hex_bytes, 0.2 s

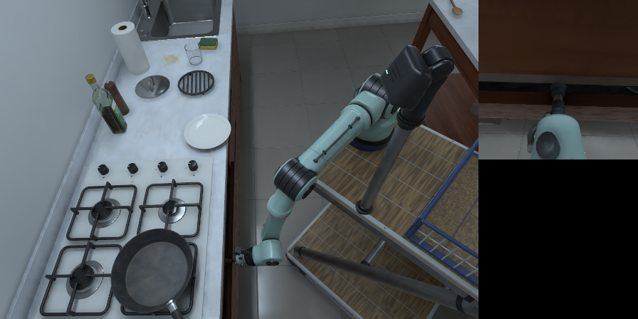R -155 1210 395, -90 43 0, -12 -24 96, 40. Camera 1392, -7 80 59, 100 9 0

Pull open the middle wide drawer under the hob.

76F7E36FA8AF7277B1000
